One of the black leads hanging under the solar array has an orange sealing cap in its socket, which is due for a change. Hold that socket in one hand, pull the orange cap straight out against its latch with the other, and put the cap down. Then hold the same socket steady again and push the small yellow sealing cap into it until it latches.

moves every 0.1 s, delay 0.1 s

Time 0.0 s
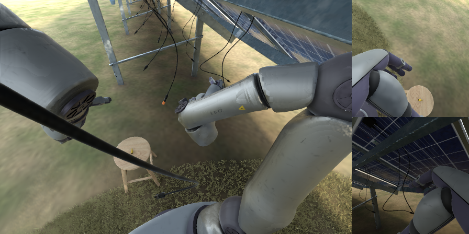C547 R530589371482549586573448545106t516488636i528615637m506616638r482616634 L441567314501566575585461534106t517512636i528385637m506384638r482384634

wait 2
Lr501510502
Lr504541499
Lr506569479
Lr505567459
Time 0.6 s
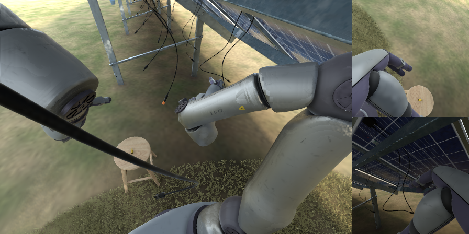C547 R530589371482549586573448545106t516488636i528615637m506616638r482616634 L441567314501566575585461534106t517512636i528385637m505384638r486427632

Lr503539464
Lr501514480
Lr500505490
Lr500503491
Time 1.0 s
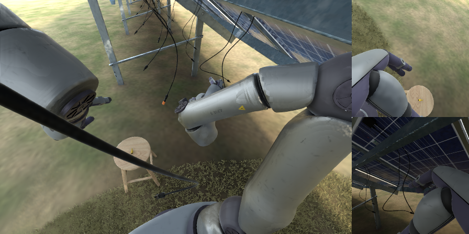C547 R530589371482549586573448545106t516488636i528615637m506616638r482616634 L441567314501566575585461534106t517512636i528385637m506384638r489467595

R499500505501499497500t500506501i499494501m500494500r501494500 L499503504502499503500t500494501i499506501m500506500
R498499512503497492500t500511501i499489501m500488500r501488500 L496507511505497507500t500489501i499511501m500512500r500501497
R497500520506495486500t500511501i499488500m500488500r501488500 L493511519508495511500t500488501i499512500m500512500
R495501525508494481500t500512500i499490500m500488500r501489500 L491515525511494515500t500488500i499510500m500512500
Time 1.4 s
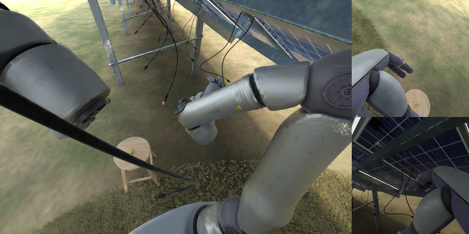C547 R529589376484547587564438545090t517498637i527604638m505605638r483605634 L439569319492561579587466535090t517502637i527396638m506395638r489469588

R494503529509493478500t500511500i499490500m500489500r501489500 L490518530514495518500t500489500i499510500m500512500
R494504530509493477500t500505500i500497500m500498500r500495500 L490518532515497520500t500497500i500499500m500501500
R493506530509493477500t501520499i499488500m500494499r500496500 L490519534515500521500t500488500i500506500m500506499r500501498
R493508530510492477500t500502500i500498500m500497500r500498500 L491521536514503521500t500498500i500501500m500503500r500500499
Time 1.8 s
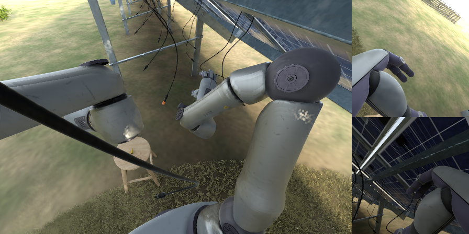C547 R527590388489541591539418541073t517508637i527596638m505598638r484596634 L435575331476542588592482534075t517494637i527401638m506402638r489469588

R493511528510492477500t500509500i500495500m500495500 L492523537513507520500t500497500i500503500m500505500r500500501
R493514526509492477500t499493500i500502500m500500501 L494523537512510520500i500503500
R493517525510491476500 L494525538511513519500r500500501
R494519524510491477500m500501500 L496526538509516518500i500503500m500501500
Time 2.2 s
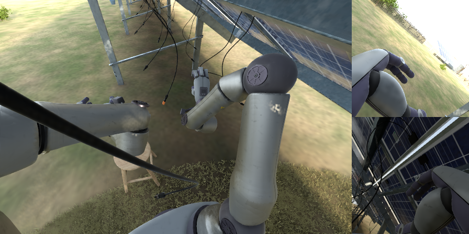C547 R524596401491529595497404529065t516512637i526592638m505594638r484595634 L432585349481515597598508518066t517489637i526407638m505408638r489470589

R494522521510491478500 L497528538505518516500t500488499i500504500m500507499r500500498
R494525519510490478500 L499530538503520514500t501474496i499511499m500514497r500502495
R495529516511489478500 L500532536500522512500t500497500i500502500m500501500r500500499
R496533514511489479500 L501533535497523511500t500512501i500497500m500493501r500499502
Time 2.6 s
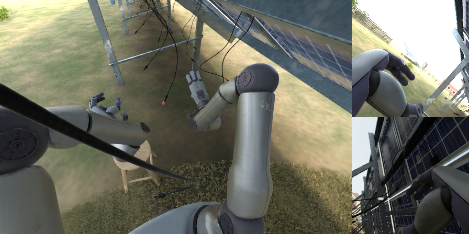C547 R521606410486518597462408512067t516510637i526593639m506594638r484595634 L433598366508509599595528489040t517472635i526414638m506417636r489471585

R498537510512488480500 L502535533495523509500
R499539506512487480500 L502535531493523507500
R500543501513486481500 L502536530491522506500
R501546497513485482500 L502537528489522505500
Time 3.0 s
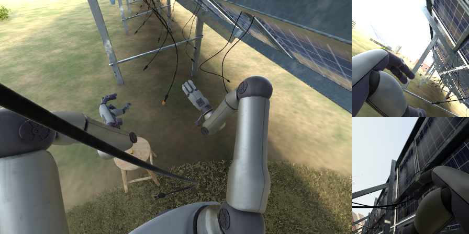C547 R520620412474508596439421490067t516510637i526593639m505594638r484595634 L435612377536519591584535459063t517488637i526409638m506408638r489469588

R504549491513484484500 L503537526487522503500
R505549485514483486500 L503535523486520502500
R506547481513484489500 L503534520486518502500
R507541480511486492500 L502530517487516502500
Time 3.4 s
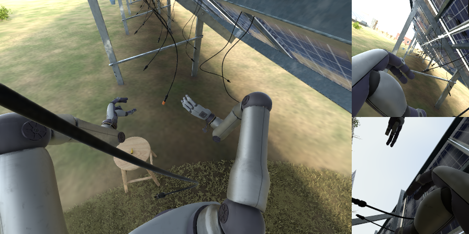C547 R521641407454496588429442460067t516510637i526593639m505594638r484594634 L439629387561536571565527429064t517489637i526409638m505408638r489469588

R506532481509488494500 L501526513489513502500
R505525484507491496500 L500521510491510501500
R502516489505494498500 L499514507494506501500
L499505503497502501500
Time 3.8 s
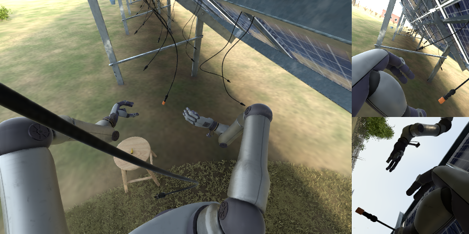C547 R523654399440489579433454442067t516510637i526593639m506594638r484594634 L440640392572547551550516415064t517489637i526409638m506408638r489469588

hold
L499499500500500500500
hold
R500500500
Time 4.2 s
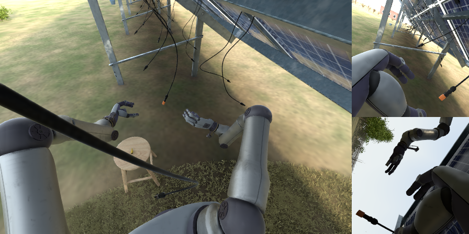C547 R523654399439489578433455441067t516510637i526593639m506594638r484594634 L440641392572548550550515415064t517489637i526409638m506408638r489469588

Ri500501500m500499500
R495500505t500505500i500496500m500495500r501494500
R486500513500500499500i499491500r501490500
R475501522m500495500r500495500
R467501530500499499500t500504500m500495500r500495500
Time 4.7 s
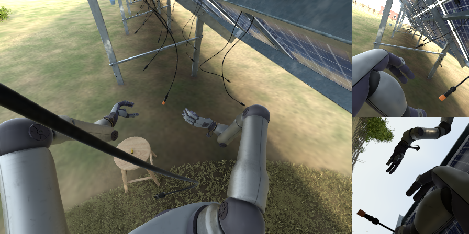C547 R519654402439490578433455441058t516514637i526587639m505590638r485587634 L440641392572548550550515415064t517489637i526409638m506408638r489469588

R462501534t500504500m500495500
R461501535t500504500
R462501534i500497499
R466500532t501509499i500494499m500497499
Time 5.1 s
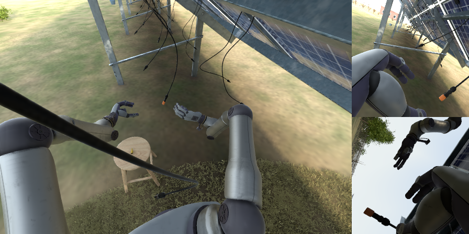C547 R502655417438490577433456440050t516518637i525584638m506584638r485584634 L440641392572548550550515415064t517489637i526409638m505408638r489469588

R471499530t500501500i500500499m500499500
R474499528i500502500
R478498525m500501500
R482498522
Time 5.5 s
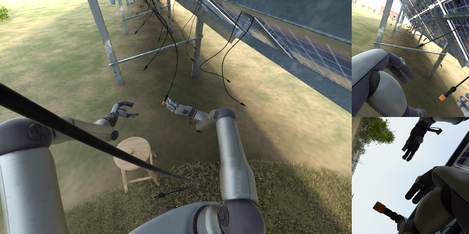C547 R490654430438490578433456440046t516520637i525583638m506583638r485584634 L440641392572548550550515415064t517489637i526409638m505408638r489469588

R486498519
R488498516
R492499510
R497500504
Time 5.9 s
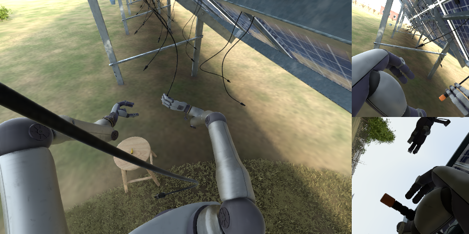C547 R484653437438490578433456441048t516519637i525583638m505584638r485584634 L440641392572548550550515415064t517489637i526409638m505408638r489469588

hold
hold
R500500500500501501500t500501500r500499500
R502500498501501502500t500506500i500496500m500495500r500494500
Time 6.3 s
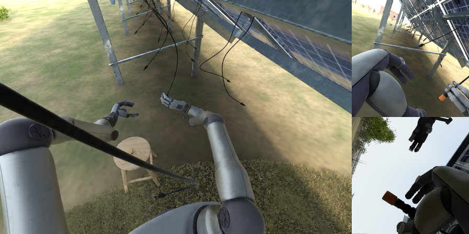C547 R484653438438490578433455441048t516519637i525583638m505584638r485584634 L440641392572548550550515415064t517489637i526409638m506408638r489469588

R503501496502502503500
R503501497t500505500i500496500r501494500
R501500499t500505500i500496500m500496500r501494500
Rt500504500i500496500m500496500r501494500
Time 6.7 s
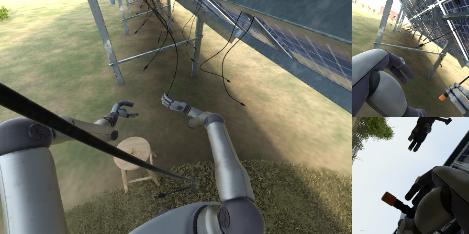C547 R485653437440487579433454442037t517525637i525579638m506579638r486577634 L440641392572548550550515415064t517489637i526409638m506408638r489469588

Rt500505500i500496500m500496500r501494500
Rt500505500i500496500m500496500r501494500
Rt500505500i500496500m500496500r501494500
Rt500505500i500496500m500496500r501494500
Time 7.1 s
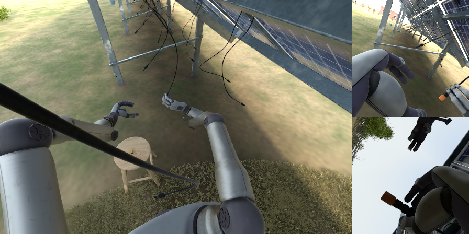C547 R485653437440487579433454442026t517531637i524573638m506573638r487569634 L440641392572548550550515415064t517489637i526409638m506408638r489469588

Rt500505500i500496500m500496500r501494500
Rt500505500i500496500m500496500r501494500
Rt500505500i500496500m500496500r501494500
Rt500501499i500496500m500496500r501494499
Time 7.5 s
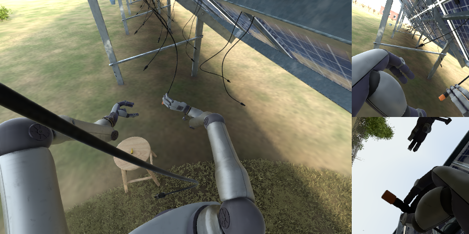C547 R485653437440487579433454442015t517537637i524569638m506568638r487562634 L440641392572548550550515415064t517489637i526409638m506408638r489469588

Ri500501500m500495500r501494499
Rt500508498i500497499m500499499r500503499
Rt500516496i500494498m500498499
Rt501522494i499490497m500496498
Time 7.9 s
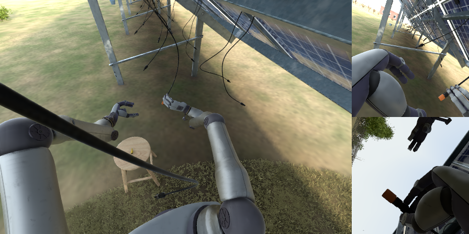C547 R485653437440487579433454442013t517537637i524568638m505566638r487561634 L440641392572548550550515415064t517489637i526409638m506408638r489469588

Rt501518494m500495498
Rt501513496i499492498m500496498
Rr500499500
hold
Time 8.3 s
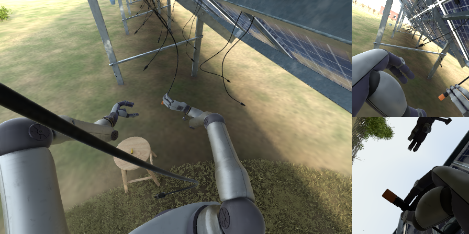C547 R485653437440487579433454442012t517540637i524568638m505568638r487563634 L440641392572548550550515415064t517489637i526409638m505408638r489469588

R499500496502500500500t502521492i499487495m500492497 L504503504
R497499488506500499500t503530487i498481493m500489496 L510507511501500499500
R496499482508500498500t503531486m500489495 L517512518502499498500
R496499482509500497500 L523516524503499498500
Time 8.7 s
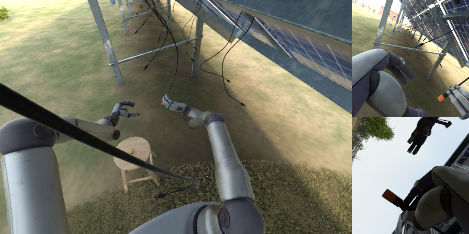C547 R484653433440483578432458439011t517541637i524568638m505568638r487563634 L442643395572546551550515415064t517489637i526409638m505408638r489469588

R497500487507500498500 L527519528503499497500
R498499493 L528521530503499497500
L527519528503498497500
L525517526503498498500
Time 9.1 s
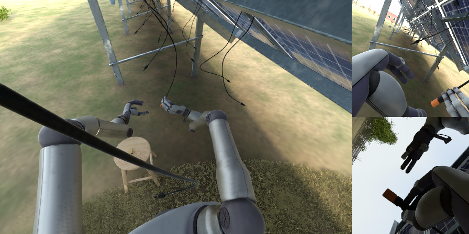C547 R483652428440478577431465436010t517541636i524568638m506568638r487563634 L454651407574541554552517416064t517489637i526409638m505408638r489469588

L520514522503499498500
L516512518
L512508511501499499500
L505503505
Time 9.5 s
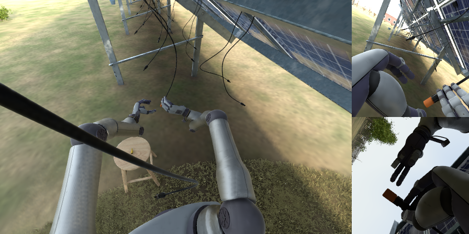C547 R483652428440478577431465436010t517541636i524568638m505568638r487563634 L462656415574538555553518417064t517489637i526409638m505408638r489469588

hold
hold
hold
L510504507499500501500t500493500i500505500m500505500
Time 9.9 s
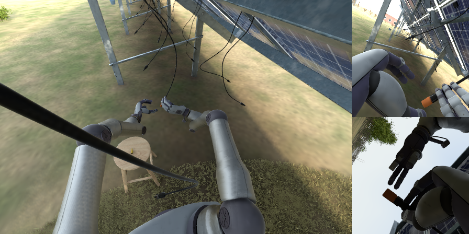C547 R483652428440478577431465436010t517541636i524568638m506568638r487563634 L463657417574537556554518418064t517489637i526409638m506408638r489469588

L519508514498499501500t500487500i499511500m500511500
L523510515498499501500i499511500m500512500
L521509515t500490498i500505499m500505499r500501498
L519509513499500501500t500500499i500503499m500501500r500501500
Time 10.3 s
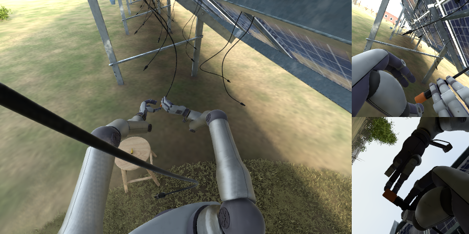C547 R483652428440478577431465436010t517541636i524568638m505568638r487563634 L472661423573540556554517417040t517476637i525420638m505420637r489469588

L514508511t500497499i500504499m500503499
L508504506t501484496i499511498m500510497r500501497
Lt500500501i500499500m500500501r500499500
Lt500491499i500504500m500505500r500500498
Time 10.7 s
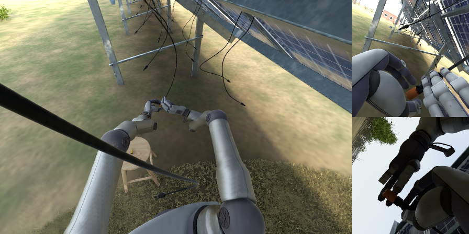C547 R483652428440478577431465436010t517541636i524568638m505568638r487563634 L475663426573541555554517417024t517467635i524427636m506425636r489470586

Lt499509502i500494501m500496502r500499502
Lt499503501i500499501m500501501
L499501502t500500501i500502501m500503501
L500502504i500504500
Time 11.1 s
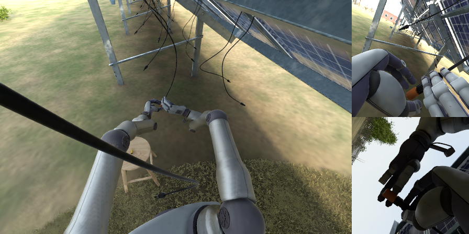C547 R483652428440478577431465436010t517541636i524568638m505568638r487563634 L475663426573541556554517417030t516471637i525424638m506425638r489469588

L500502504t500496500i500505500m500505500
Lt500496500i500505500m500505500
L500500500m500505500
Lt500502500i500505500m500505500
